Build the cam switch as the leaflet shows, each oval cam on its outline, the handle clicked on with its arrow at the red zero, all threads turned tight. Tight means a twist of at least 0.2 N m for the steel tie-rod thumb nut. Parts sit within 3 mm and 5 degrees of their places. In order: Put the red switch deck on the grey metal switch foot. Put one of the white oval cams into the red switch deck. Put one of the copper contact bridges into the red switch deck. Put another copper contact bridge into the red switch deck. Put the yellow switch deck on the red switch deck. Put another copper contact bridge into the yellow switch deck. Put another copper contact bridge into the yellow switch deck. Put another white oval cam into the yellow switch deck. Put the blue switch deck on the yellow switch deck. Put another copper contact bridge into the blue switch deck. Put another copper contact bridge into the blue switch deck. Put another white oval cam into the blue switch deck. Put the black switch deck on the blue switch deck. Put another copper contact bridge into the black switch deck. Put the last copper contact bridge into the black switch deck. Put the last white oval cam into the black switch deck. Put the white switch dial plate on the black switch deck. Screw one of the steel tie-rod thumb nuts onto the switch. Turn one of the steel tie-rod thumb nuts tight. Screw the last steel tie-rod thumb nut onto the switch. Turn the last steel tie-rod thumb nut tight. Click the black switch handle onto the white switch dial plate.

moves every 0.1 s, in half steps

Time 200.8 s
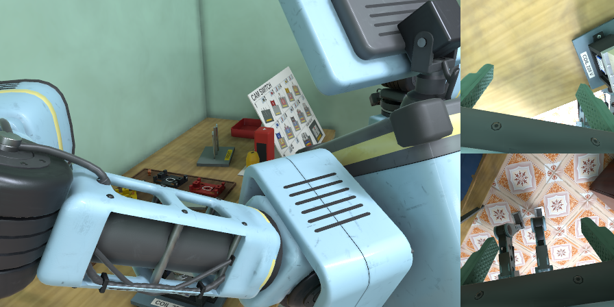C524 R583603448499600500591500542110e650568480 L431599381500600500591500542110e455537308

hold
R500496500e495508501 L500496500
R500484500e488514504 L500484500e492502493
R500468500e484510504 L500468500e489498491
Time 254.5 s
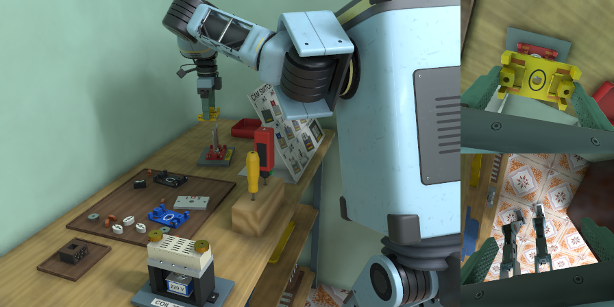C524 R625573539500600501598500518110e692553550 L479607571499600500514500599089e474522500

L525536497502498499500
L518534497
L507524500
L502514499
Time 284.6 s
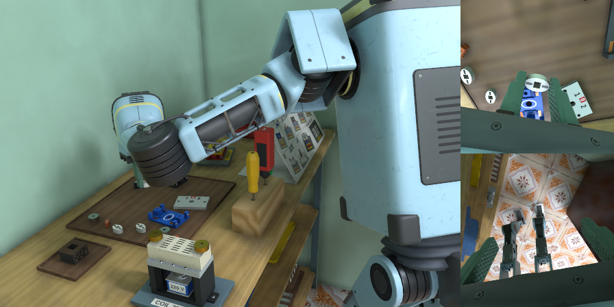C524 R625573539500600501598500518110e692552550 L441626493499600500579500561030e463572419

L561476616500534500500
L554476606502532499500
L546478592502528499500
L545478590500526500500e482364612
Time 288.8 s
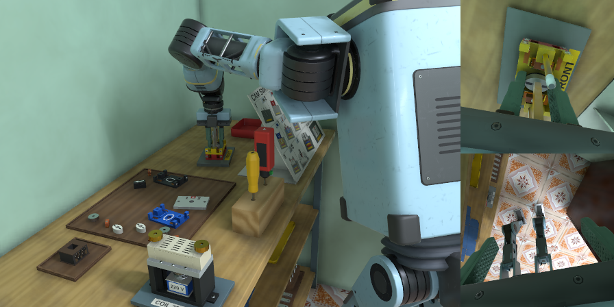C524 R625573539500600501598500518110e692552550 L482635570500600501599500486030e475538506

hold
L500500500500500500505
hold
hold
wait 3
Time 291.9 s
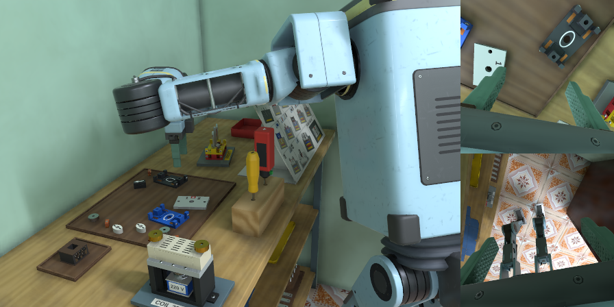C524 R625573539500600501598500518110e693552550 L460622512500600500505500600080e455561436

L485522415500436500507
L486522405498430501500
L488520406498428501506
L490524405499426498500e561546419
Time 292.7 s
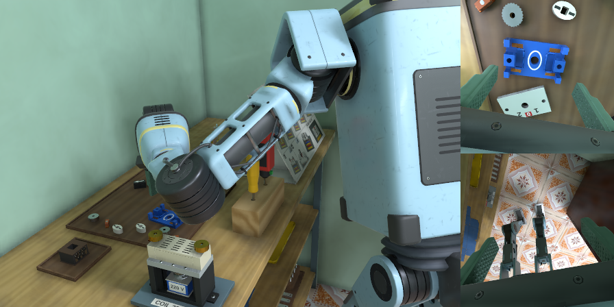C524 R625573539500600501598500518110e692552550 L455633474500600500418500557099e480586402

L499528484500488500500e516510489
L499516496
L500504500500500500500
hold
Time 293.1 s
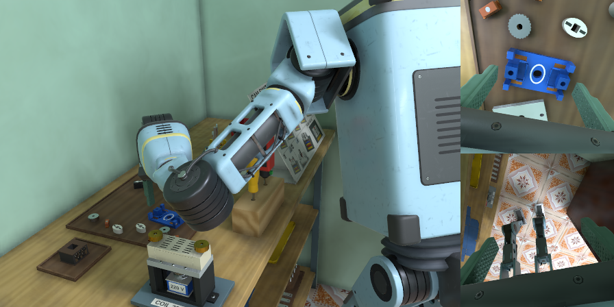C524 R625573539500600501598500518110e692552550 L454637472500600500414500552099e483587401

hold
L501506502
L501512502
L499520503
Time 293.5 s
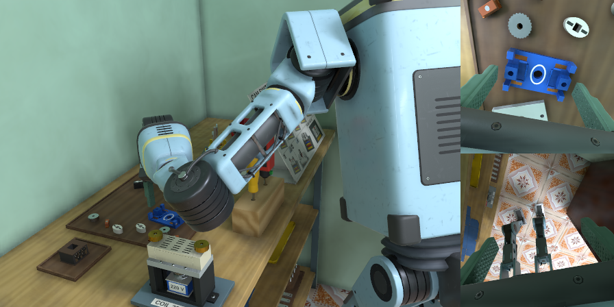C524 R625573539500600501598500518110e692553550 L455638472500600500414500552099e483588401

L501524502
L500522500
L500516500
hold
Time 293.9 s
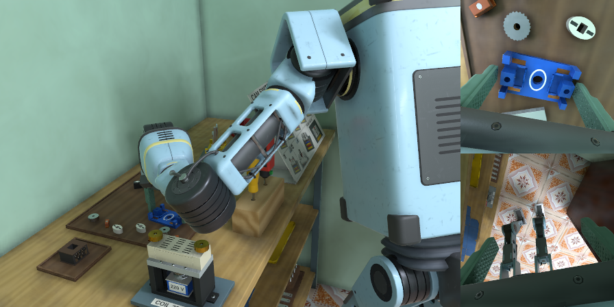C524 R625573539500600501598500518110e692553550 L455642473500600500415500552099e483589401

L500502500
L500500500500500500486
hold
hold
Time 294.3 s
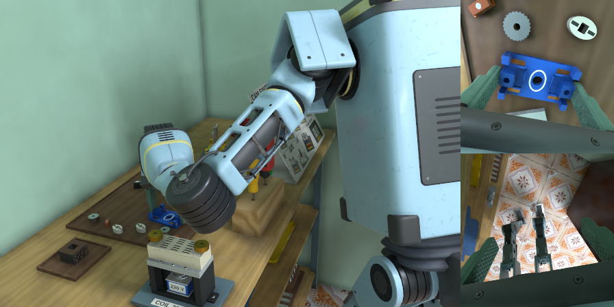C524 R625573539500600501598500518110e692553550 L455643473500600500415500552090e483589401

hold
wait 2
L500486500
L501470502
L500454507500502500500
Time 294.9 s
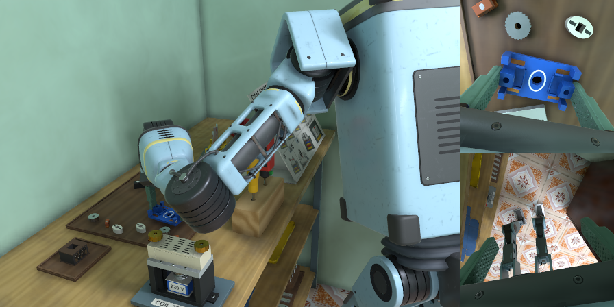C524 R625573539500600501598500518110e692553550 L455639473500600500414500552089e483588401

L501444519500506500500
L502446552500516500500
L502456584500526500500e433468565
L501466607500534500500e421452586
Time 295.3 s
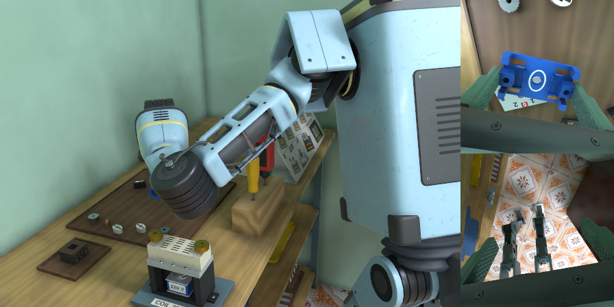C524 R625573539500600501598500518110e692552550 L455629483500600500421500561089e474584409

L503470620500538500500
L503476617500538500500
L506476610502536499500
L505480591502530499500
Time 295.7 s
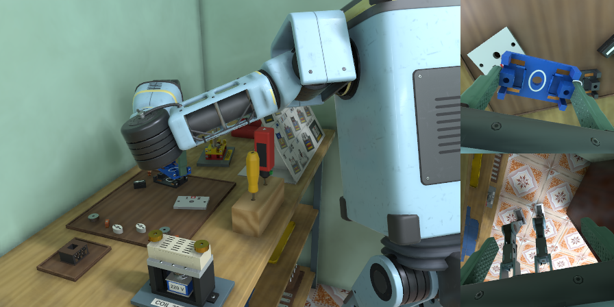C524 R625573539500600501598500518110e692552550 L456623508500600499441501581089e458568431

L504484565503520501500e467388569
L503488547503516501500e480364562
L502490542502514499500e494358572
L505492545502514499500
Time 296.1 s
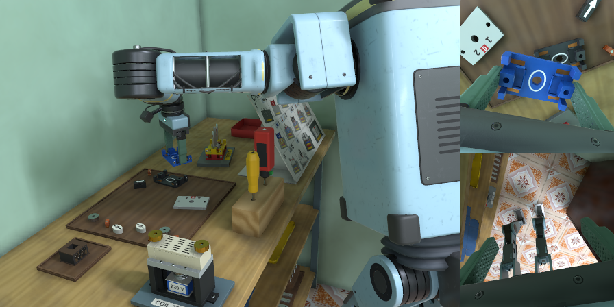C524 R625573539500600501598500518110e692552550 L456620519499600500452500588089e453539447

L507492549500516500500
L512482577500524500500
L521478605502534499500
L534476620502540499500
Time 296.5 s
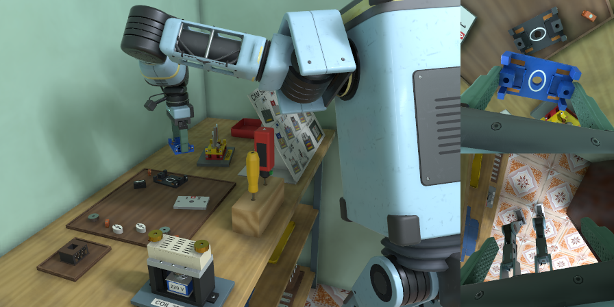C524 R625573539500600501598500518110e692552550 L458617535499600500468500595089e457526467

L544474620500542500500
L559474610500540500500
L573476598502538499500
L575484584502534499500
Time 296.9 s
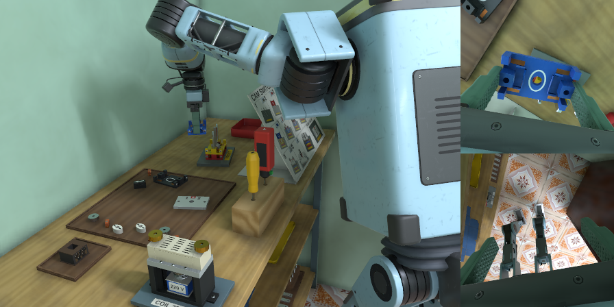C524 R625573539500600501598500518110e692552550 L470612559500600500498500600089e467522490

L569492572500530500500
L546506546500520500500
L524516525500510500500
L508514509
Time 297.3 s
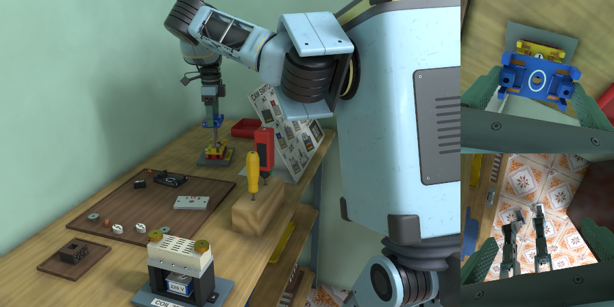C524 R625573539500600501598500518110e692553550 L481613570500600499514501599089e475524501

hold
hold
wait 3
L499500498
hold
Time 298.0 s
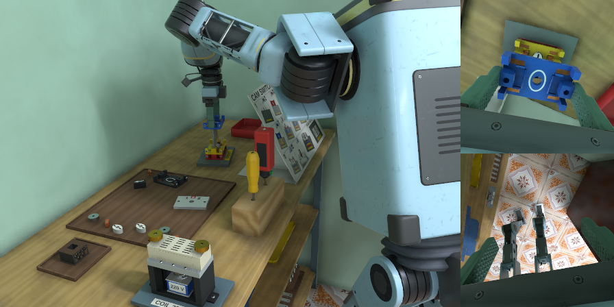C524 R625573539500600501598500518110e692553550 L481613570500600500514500599089e475524502

hold
hold
L500502500
L500504500
L500508500
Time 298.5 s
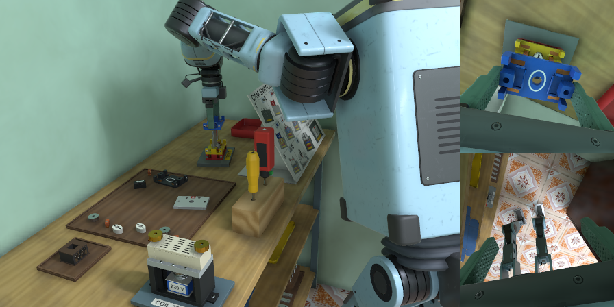C524 R625573539500600501598500518110e692553550 L481614570500600500514500599089e475524502

L500510500501498502500
L500510500
L500510500
L500510500
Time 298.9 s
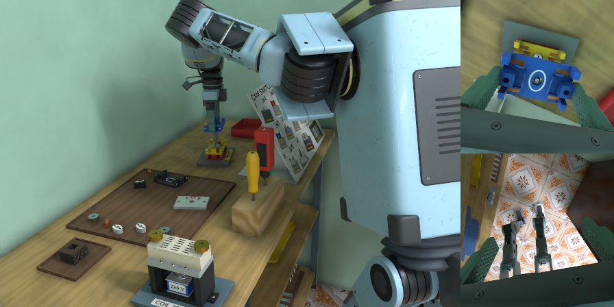C524 R625573539500600501598500518110e692553550 L482616570499600500513500599089e475525502

L499512498
L500512500
L500512500
L500510500
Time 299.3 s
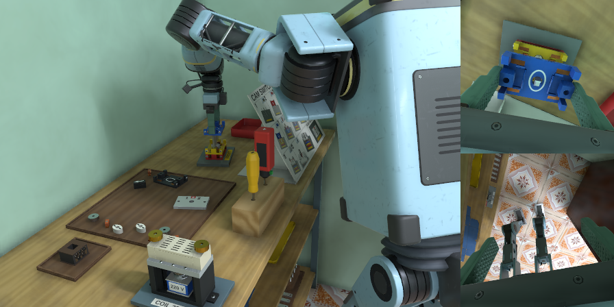C524 R625573539500600501598500518110e692553550 L482619570499600500513500599089e475526503

L500510500
L500512500
hold
hold
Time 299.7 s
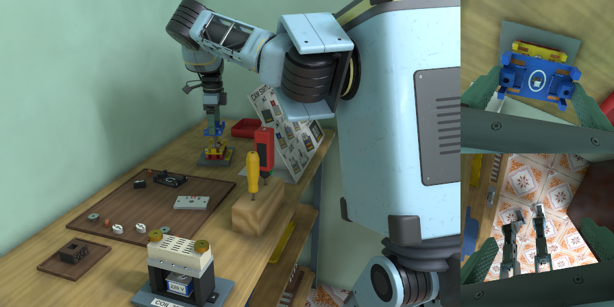C524 R625573539500600501598500518110e692553550 L482619570499600501513499599089e475527503

L499522498
L499534498497500499500
L499552498
L499568498
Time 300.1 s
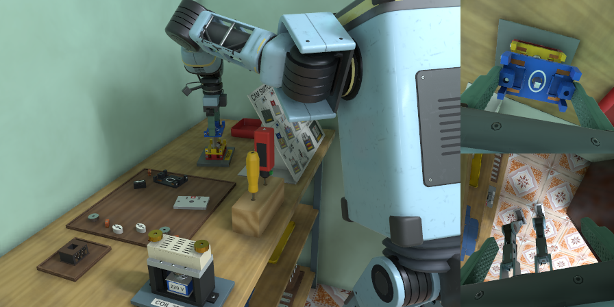C524 R625573538500600501598500518110e692552550 L482623570500600503513497599090e474527502

L498572497
L498528501
L499506498
L499508498
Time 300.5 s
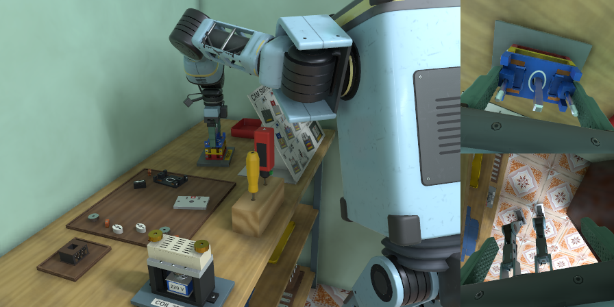C524 R625572538500600501598500518110e692552550 L482630570499600501513500599090e476533506

hold
hold
hold
hold
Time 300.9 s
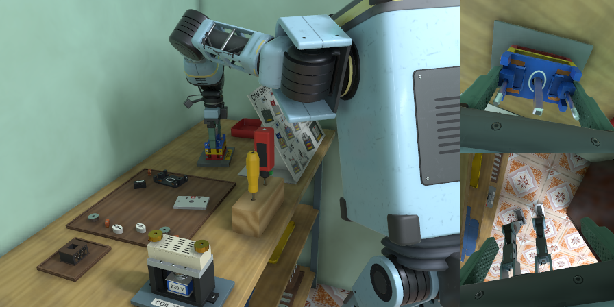C524 R625573539500600501598500518110e692553550 L482631570499600500513500599090e476533506

L498500501500500500510
L498502501500500500509
hold
hold
L502492499
